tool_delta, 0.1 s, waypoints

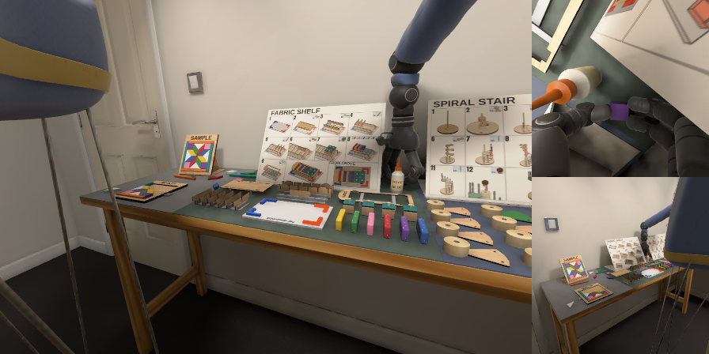R 420 237 736, 5 100 0, -15 1 99, 22, tips 0 -24 159, 15 20 160, -15 20 160. Camera 254, -1 26 97, 100 5 0

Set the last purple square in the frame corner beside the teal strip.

R492499455498503516485t500506498i500496498m500496498
